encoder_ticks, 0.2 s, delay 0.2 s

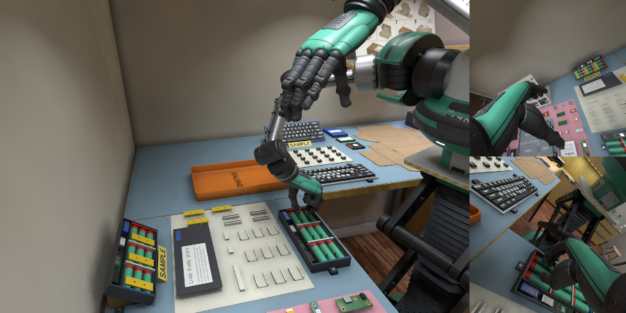R joints 80 51 -96 97 110 -93 -123, 360 -208 43, -1 1 -100, -97 24 1, 17, tips 14 31 125, 23 63 126, 6 63 126, -10 43 56, -22 42 51. L joints 97 13 -56 91 52 -110 60, 519 -9 408, 0 0 -100, -100 0 0, 96, tips 15 12 123, 21 -106 124, 4 -106 125, -13 -107 122, -28 -104 102. Torso joints 261. Base. Camera 833 347 531, -39 -82 -41, -90 44 -3
2956,2633,959,3149,3301,994,652,17,14,31,125,23,63,126,6,63,126,-10,43,56,-22,42,51,3148,2200,1412,3084,2645,793,2727,96,15,12,123,21,-106,124,4,-106,125,-13,-107,122,-28,-104,102,261,0,0,2048

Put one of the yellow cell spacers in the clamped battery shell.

2966,2642,968,3162,3309,978,661,26,15,27,125,23,67,126,6,67,126,-10,40,63,-21,39,57,3148,2200,1412,3083,2645,793,2727,96,15,12,123,21,-106,124,4,-106,125,-13,-107,122,-28,-104,102,261,0,0,2048
